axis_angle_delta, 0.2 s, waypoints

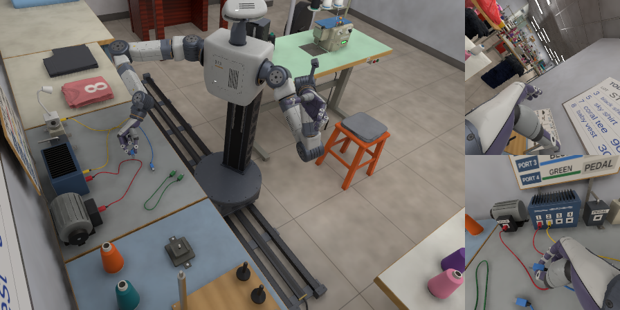R 595 -188 880, 39 58 -72, 75 -65 -12, 2, tips 15 35 124, 16 59 125, 7 45 64, -10 42 57, -22 41 52. L 448 433 1268, 96 -23 13, -24 -97 1, 96, tips 15 12 123, 21 -106 124, 4 -106 125, -13 -107 122, -28 -104 102. Base. Camera 1267 570 1851, -65 -28 -71, -47 88 8

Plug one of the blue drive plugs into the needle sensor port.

right position: -0.7 -5.3 0.6; rotation: 0.58 0.56 -0.58 9.4; gripper: 0.0; thumb: 0.0 0.7 -0.2; index: 0.1 -0.7 -0.2; middle: 0.0 0.0 0.0; ring: 0.0 0.0 0.0; little: 0.0 0.0 0.0
left position: 0.0 0.0 0.0
base: 0.0 0.0 0.0
